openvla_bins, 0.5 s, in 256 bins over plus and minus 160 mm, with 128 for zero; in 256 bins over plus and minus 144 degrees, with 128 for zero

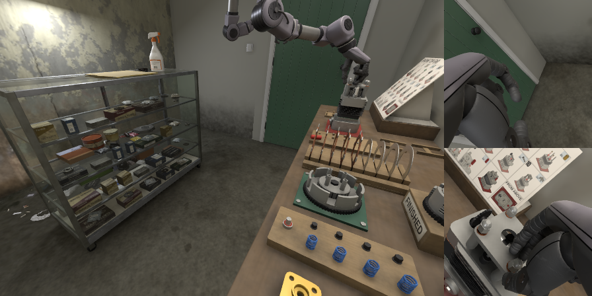R 575 -299 827, -1 89 46, 98 10 -16, 25, tips 15 27 125, 22 66 126, 5 67 126, -11 40 66, -27 37 59. L 425 -751 1340, -1 89 46, -94 14 -30, 13, tips 15 -27 109, 23 -66 110, 5 -43 74, -11 -40 66, -27 -37 59. Base. Camera 1143, 1 -89 -46

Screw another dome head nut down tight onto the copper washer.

127 128 128 128 81 103 65 128 128 128 128 128 128 128 128 128 128 128 128 128 128 128 128 128 128 128 128 128 35 128 128 128 128 128 128 128 128 128 128 128 128 128 128 128 128 128 128
